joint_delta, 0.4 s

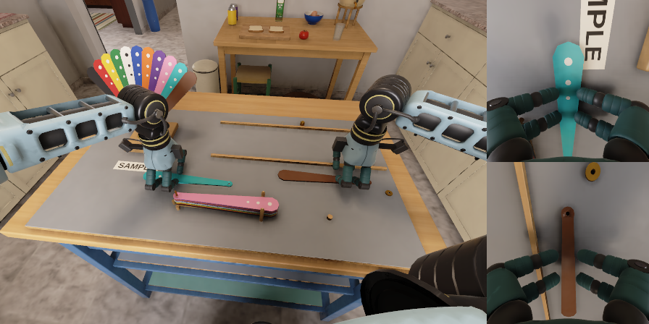R joints 98 100 -97 127 -91 91 57, 337 -401 26, 0 0 -100, -86 51 0, 21, tips 19 -18 110, 19 19 109, -19 19 109, -19 -19 110. L joints 102 5 -113 68 -70 75 27, 520 -9 6, 0 0 -100, 85 -53 0, 20, tips 19 18 109, 19 -18 109, -19 -16 109, -19 16 109. Torso joints 620. Head -24 48. Camera 125 -34 459, 61 -27 -74, -41 -91 0

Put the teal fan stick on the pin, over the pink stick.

R500501501501500501500501t500501500i500500500m500500500r500501500 L523501514507508526482485t500496497i500507496m500507496r500493496
